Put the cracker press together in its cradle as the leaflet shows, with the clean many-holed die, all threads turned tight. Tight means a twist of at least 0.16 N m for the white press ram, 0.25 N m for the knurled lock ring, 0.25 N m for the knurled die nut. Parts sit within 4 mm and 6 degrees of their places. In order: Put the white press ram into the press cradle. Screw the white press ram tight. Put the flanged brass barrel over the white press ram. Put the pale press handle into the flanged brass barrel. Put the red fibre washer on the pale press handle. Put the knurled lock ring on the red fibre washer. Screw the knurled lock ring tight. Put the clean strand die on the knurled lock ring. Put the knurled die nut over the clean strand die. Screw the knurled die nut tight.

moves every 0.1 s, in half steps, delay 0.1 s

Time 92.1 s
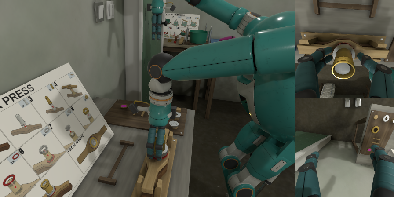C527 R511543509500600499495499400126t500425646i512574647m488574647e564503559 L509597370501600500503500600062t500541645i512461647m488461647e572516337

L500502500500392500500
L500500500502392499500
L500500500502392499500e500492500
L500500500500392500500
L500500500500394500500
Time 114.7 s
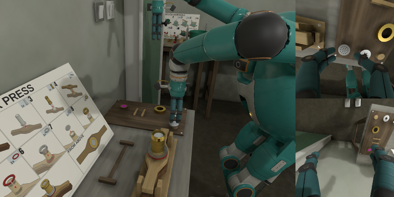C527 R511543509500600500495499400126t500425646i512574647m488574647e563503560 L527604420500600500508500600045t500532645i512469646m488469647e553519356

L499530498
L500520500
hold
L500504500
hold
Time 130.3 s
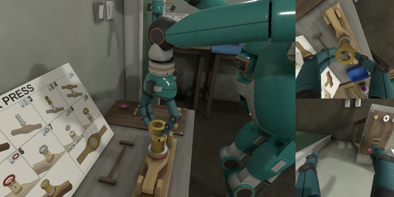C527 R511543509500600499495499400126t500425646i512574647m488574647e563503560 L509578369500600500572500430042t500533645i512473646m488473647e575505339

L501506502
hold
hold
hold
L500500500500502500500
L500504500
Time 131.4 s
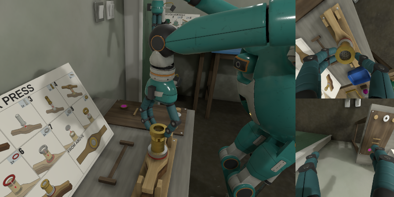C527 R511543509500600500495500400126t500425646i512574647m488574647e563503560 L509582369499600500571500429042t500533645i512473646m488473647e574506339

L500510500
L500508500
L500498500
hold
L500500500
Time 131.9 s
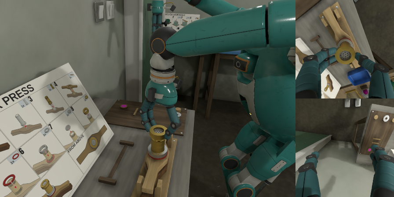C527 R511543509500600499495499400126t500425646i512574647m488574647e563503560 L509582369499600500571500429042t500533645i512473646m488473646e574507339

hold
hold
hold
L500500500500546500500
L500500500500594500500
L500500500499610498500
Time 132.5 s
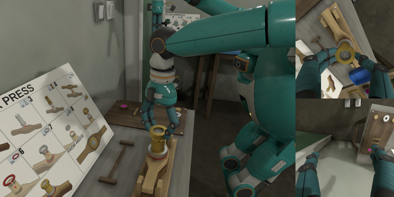C527 R511543509500600499495499400126t500425646i512574647m488574647e563503560 L509582369499600500552500414042t500533645i512473646m488473646e575507338

L500502500497608499500
L500502500498608501500e500500500
L499500498500610500500
L497500499500612500500
L497502499500610500500
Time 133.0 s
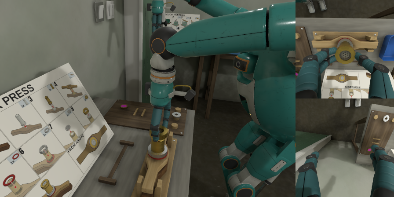C527 R511543509500600499495499400126t500425646i512574647m488574647e563503560 L509582369500600501453501412042t500533645i512473646m488473646e575509338

L497502499498608501500
L498500501498610501500e498500501
L498500501498610501500
L497502502498610501500
L497502502500612500500
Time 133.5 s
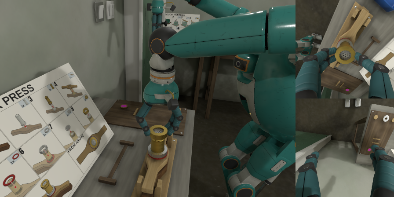C527 R511543508500600500495500400126t500425646i512574647m488574647e564503559 L509582369501600500400501495042t500532645i512473646m488473646e574510337

L497500502500610500500
L498500504501608502500e500502500
L498502504501610502500
L498500504500612500500
L498500504500610500500
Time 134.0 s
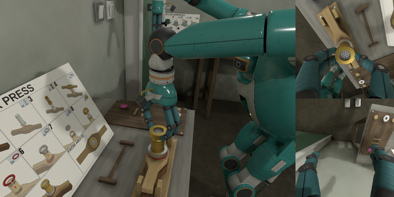C527 R511543508500600500495500400126t500425646i512574647m488574647e563503560 L509583369501600500445501584042t500532645i512473646m488473646e574512337

L499502503501610502500e500500500
L500502504501610502500
L500500504500610500500
L500500504500610500500
L500502504500610500500
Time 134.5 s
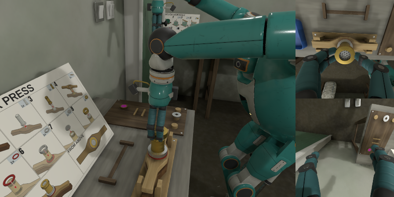C527 R511543508500600500495500400126t500425646i512574647m488574647e563503560 L509583369501600499545500589042t500532645i512472646m488472647e574513336

L500500504500608500500e501498502
L499500503500610500500
L501500502500610500500
L501502502500610500500
L501502502499602498500t500492499i500507499m500507499
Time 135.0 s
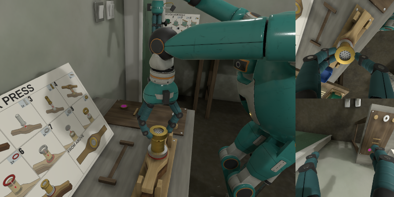C527 R511543509500600500495500400126t500425646i512574647m488574647e563503560 L509583369500600500600500507042t500532645i512473646m488472647e575514336

L501500502499564498500t500497500i500503500m500502500
L501500502500520500500t500501500i500499500m500499500
L501500502500492500500t500502500i500498500m500498500
L501502502500472500500t500503500i500497500m500497500e498492505
L500502500500440500500t500504500i500496500m500496500
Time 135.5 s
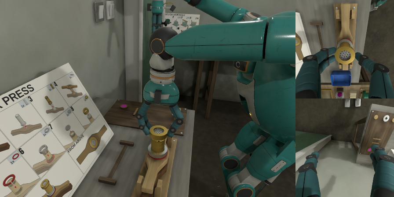C527 R511543509500600500495500400126t500425646i512574647m488574647e563503560 L509583369500600500597500475046t500534645i512471647m488470647e574514336

L500500500500408500500t500503500i500494500m500493500
L500500500500396500500t500501500m500495500
L500500500501392502500i500496500
L499500498501392502500e500490504
L499500498502392499500
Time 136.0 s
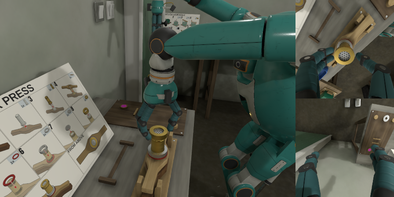C527 R511543509500600500495500400126t500425646i512574647m488574647e563503560 L509583369500600499581500559055t500537645i512465647m488464647e574513336

L498498501502392499500
L500500500500392500500
L500500500500394500500
L500500500501394502500
L500500500501392502500e501494502
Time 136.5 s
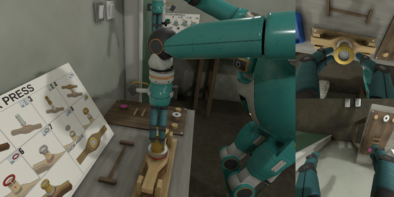C527 R511543509500600500495500400126t500425646i512574647m488574647e563503559 L509583369501600500492500600055t500537645i512464647m488464647e574512337

L500500500500392500500
L498500501502392499500
L500500500502392499500e499494503
L499500498500392500500
L500500500500392500500
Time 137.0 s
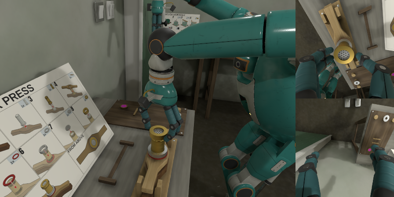C527 R511543509500600500495499400126t500425646i512574647m488574647e564503559 L509583369501600501411500545055t500537645i512464647m488464647e574511337

L500502500500394500500
L500500500500392500500e502490503
L500498500501392502500
L500498500501392502500
L501498497502392499500
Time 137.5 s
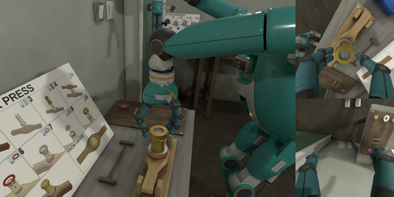C527 R511543509500600500495500400126t500425646i512574647m488574647e563503560 L509583369500600500415500448055t500537645i512464647m488464647e575509337

L502502499502392499500
L500502500500394500500e500488504
L500500500500392500500
L500498500502392499500
L502502499502392499500t500496500i500504500m500504500
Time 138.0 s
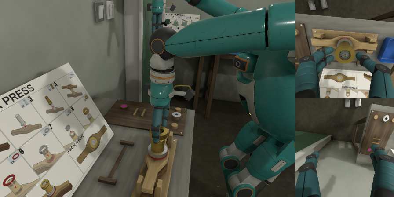C527 R511543509500600499495499400126t500425646i512574647m488574647e564503560 L509583369500600500500500400055t500537645i512464647m488464647e574508338

L500500500500394500500t500495500i500505500m500505500
L499500503500400500500t500495500i500505500m500505500
L499500503500436500500t500495500i500505500m500505500
Lt500501500i500505500m500506500e501494502
Lt500501500i500505500m500506500
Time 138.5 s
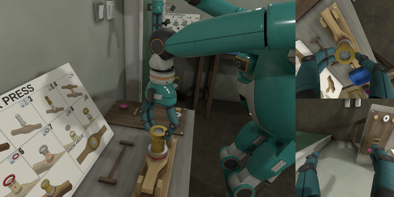C527 R511543508500600500495500400126t500425646i512574647m488574647e564503559 L509583369500600500571500429046t500533646i512470647m488470647e574507338

Lt500498500i500501500m500501500
L502502499500500500500t500492499i500502499m500502499
L502500499t500487497i500504498m500504498
L500500500500524500500t500486497i500507498m500508498
L498500501500568500500t500488497
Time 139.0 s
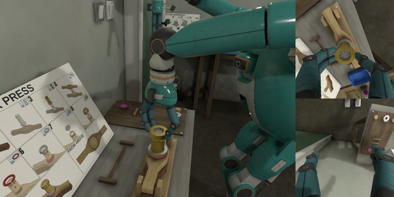C527 R511543508500600500495500400126t500425646i512574647m488574647e564503559 L509583369500600500569500427043t500532645i512471646m488471647e574507338

L498500501500600500500i500508498
L498500501500608500500e502502499
L498500501500610500500
L498500501498610501500
L498500501498610501500
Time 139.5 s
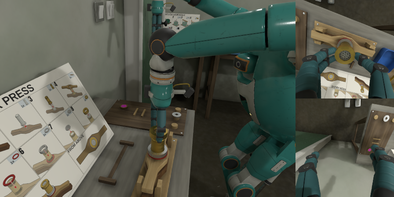C527 R511543509500600499495499400126t500425646i512574647m488574647e563503560 L509583369500600501483501401043t500532645i512472646m488472647e574509338

L500500500500610500500e502500499
L500500500500610500500
L498500501498610501500
L498500501498610501500
L498500501500610500500
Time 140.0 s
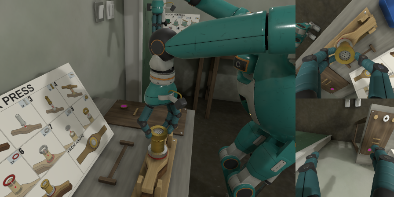C527 R511543509500600500495500400126t500425646i512574647m488574647e563503560 L509583369500600501406500465043t500532645i512471646m488472647e574510337

L498500501500610500500e498502501
L499500503498610501500
L499500503498610501500
L498500501500610500500
L499500503500610500500e500500500
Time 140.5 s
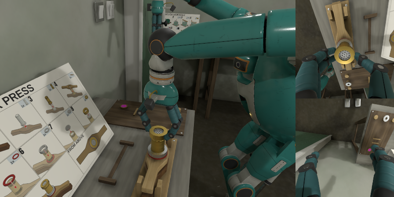C527 R511543508500600500495500400126t500425646i512574647m488574647e563503560 L509583369501600500422501563043t500531645i512471646m488471647e574512337

L499500503498610501500
L499500503498612501500
L499500503500610500500
L498500501500610500500
L498500501500610500500i500509499m500510498e503498501
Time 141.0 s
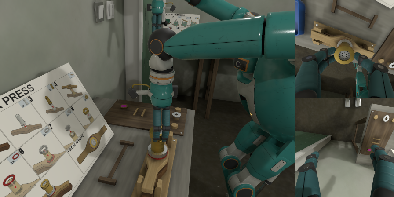C527 R511543508500600500495500400126t500425646i512574647m488574647e563503559 L509583369501600499515500599043t500531645i512471646m488471647e574513337

L501500502500610500500
L501500502500610500500
L498500501500610500500
L498500501500610500500
L501500502500610500500
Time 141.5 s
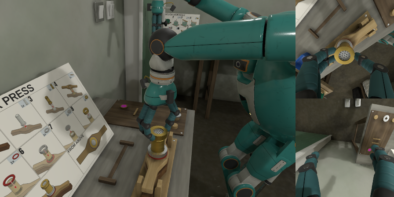C527 R511543508500600500495500400126t500425646i512574647m488574647e563503559 L509583369500600500592500538043t500531645i512471647m488471647e574514336

L501500502500612500500e500502500
L501500502500586500500t500495499i500504499m500505499
L499498503500542500500t500499500i500500501m500500501
L499498503500504500500t500501500i500498500m500498500
L500500500500482500500t500502500i500497500m500497500
